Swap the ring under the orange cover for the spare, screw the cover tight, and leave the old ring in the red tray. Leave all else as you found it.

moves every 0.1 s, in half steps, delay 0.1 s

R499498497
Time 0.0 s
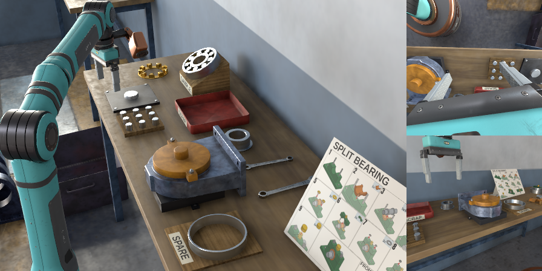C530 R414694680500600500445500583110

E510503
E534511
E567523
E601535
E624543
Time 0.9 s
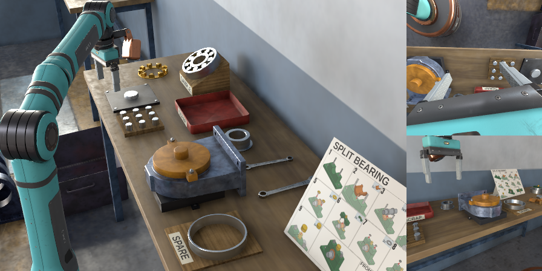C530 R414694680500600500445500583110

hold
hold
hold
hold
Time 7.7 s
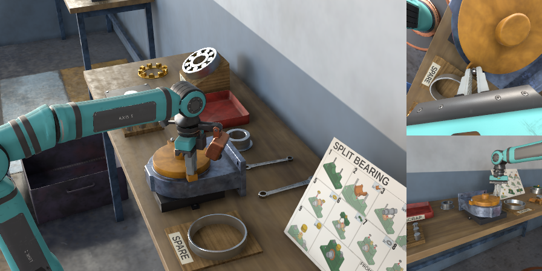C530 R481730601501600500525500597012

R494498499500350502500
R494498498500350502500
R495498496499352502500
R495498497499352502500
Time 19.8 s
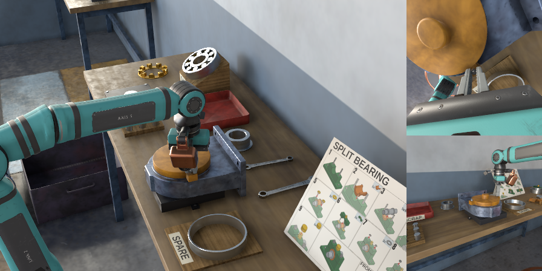C530 R480729601500600500598500482012

R498496498500446500500
R498496498500400500500
R498496498500370500500
R498496500500356500500
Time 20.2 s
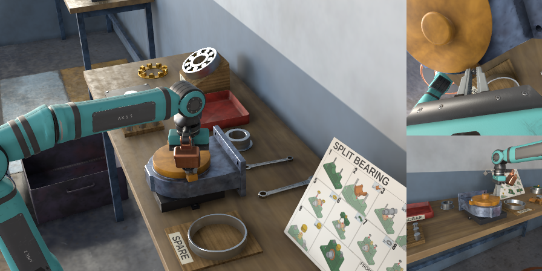C530 R480729601500600501600500504012

R498496500500352500500
R496496498500352500500
R497496498500352500500
R496496498500352500500
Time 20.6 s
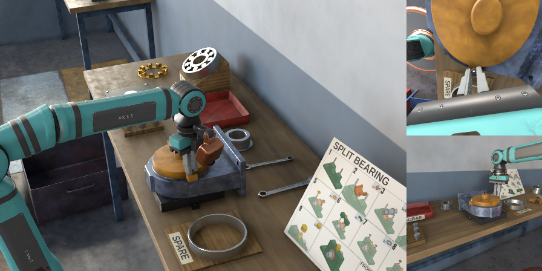C530 R480729601500600500566500575012

R496496498500350500500
R497496499500350500500
R496496498500350500500
R496496498500352500500
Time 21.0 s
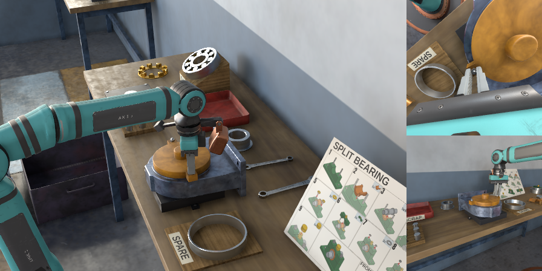C530 R480729601500600500490500599012

R497496497500352500500
R497496498500352500500
R497496497500350500500
R498496497498350501500
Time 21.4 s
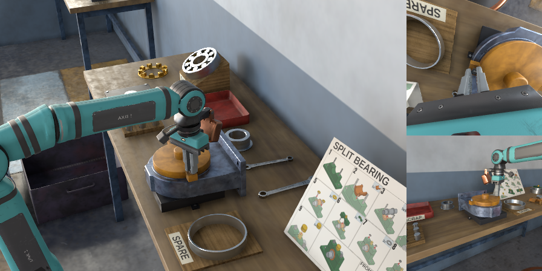C530 R480729602500600500420500560012

R497496497498350501500
R497496497498352500500
R498496496500352500500
R499496496500352500500
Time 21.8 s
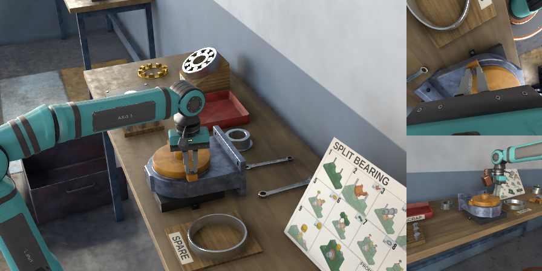C530 R480729602500600500402500480012

R497496497500350500500
R498496496500350500500
R499496496499350499500
R498496497499352498500
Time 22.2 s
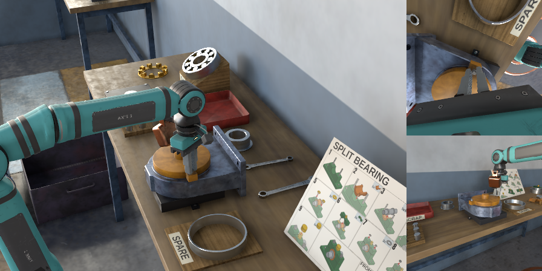C530 R480729601500600501448501414012

R499496496497360499500
R500496498498398500500
R498496498498442500500
hold
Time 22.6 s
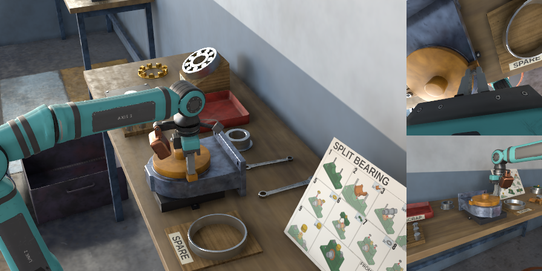C530 R480729601500600501523501403012

hold
R499496497500498500500
hold
hold
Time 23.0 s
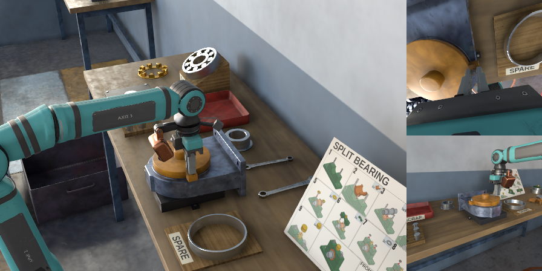C530 R480729601500600500532500405012

hold
R499496497500500500510
R499496497500500500509
hold
hold
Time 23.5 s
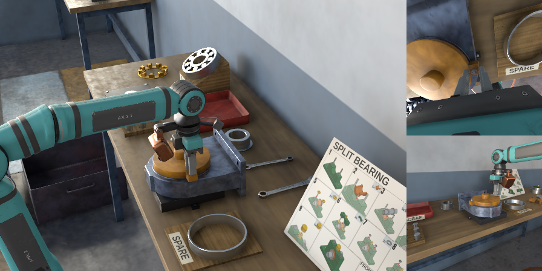C530 R480729601500600500532500405021

R498500499500526500500
R498498499500570500500
R498498499500610500500
R498498500500636500500
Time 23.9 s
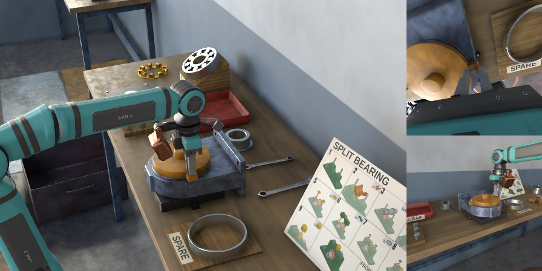C530 R480729601500600500520500402021

R498498500500644500500
R500498498500648500500
R499498498500648500500
R499498498500648500500
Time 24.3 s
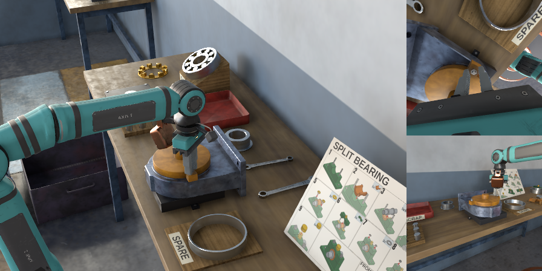C530 R480729601500600500446500416021

R497498500500648500500
R498498499500648500500
R498498499500648500500
R498498500500648500500
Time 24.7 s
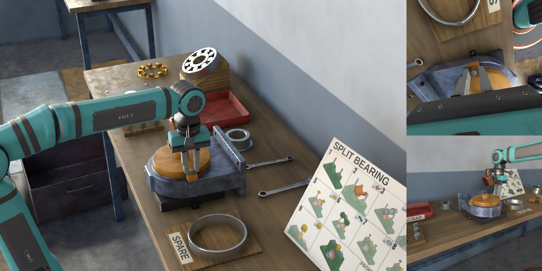C530 R480729601500600500401500483021

R498498500500648498500
R498498499500648498500
R499498498499648498500
R499498498500648500500
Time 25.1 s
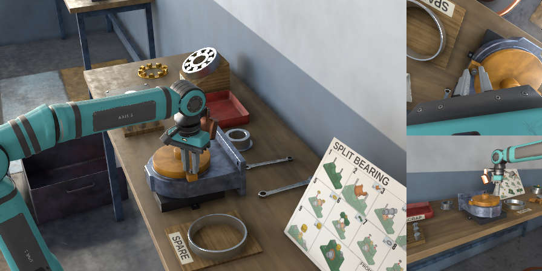C530 R480729601500600500421500562021

R498498499500648500500
R498498499500648500500
R498498499500648500500
R498498500500648500500
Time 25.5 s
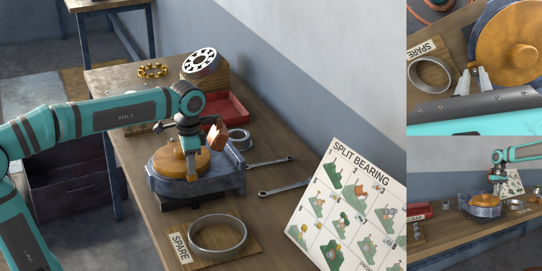C530 R480729601500600500503500600021

R498498500500648500500
R497498499500648500500
R499498498498648501500
R499498499499648501500
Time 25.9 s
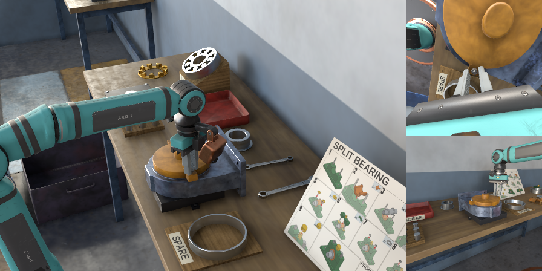C530 R480729601500600501569500573021

R498498499500648500500
R498498499500630500479
R498498500500588500500
hold
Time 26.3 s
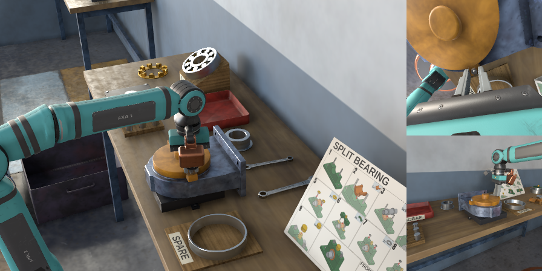C530 R480729601500600501600500500014

hold
R498498498500486500500
R498498498500442500500
R498498498500398500500
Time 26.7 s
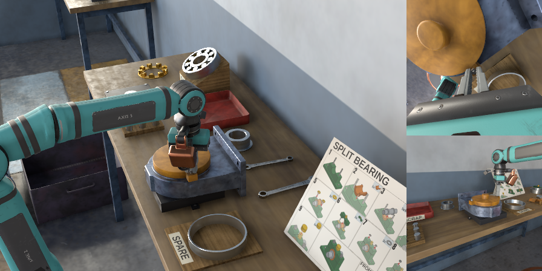C530 R480729601500600500598500482012

R498498498500368500500
R498498500500356500500
R498498500500352500500
R498498499500352500500
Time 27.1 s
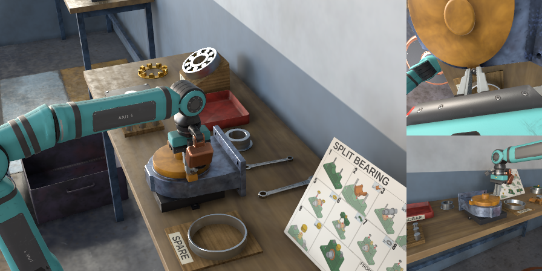C530 R480729601500600500590500543012

R496498499500352500500
R496498498500352500500
R496498497500352500500
R498498499500352500500
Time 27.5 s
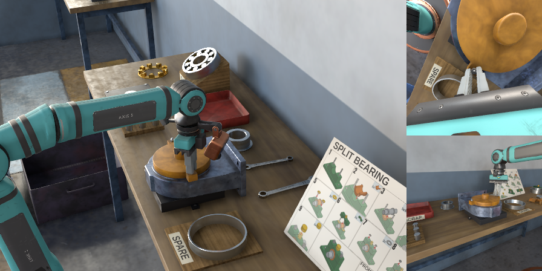C530 R480729601500600500529500596012

R496498498500352500500
R496498498500352500500
R497498497500352500500
R497498498500352500500
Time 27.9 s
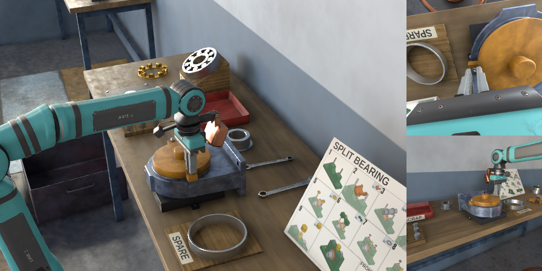C530 R480729601500600500448500586012

R497498497500352500500
R498498497500352500500
R497498497500352500500
R497498496500352500500
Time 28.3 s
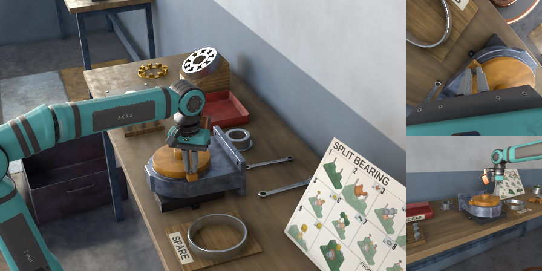C530 R480729602501600500402500520012

R498498496498352500500
R499498496498352500500
R497498497498352499500
R498498496499352502500
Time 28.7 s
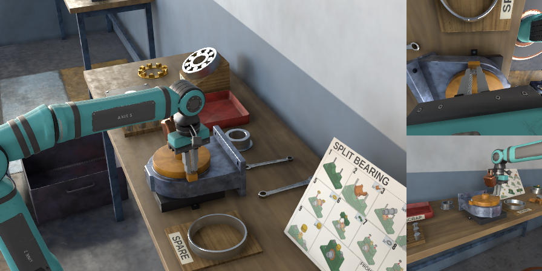C530 R480728602500600501426501433012

R499498496499352501500
R498498497498352501500
R499498496500362500500
R500498498500402500500
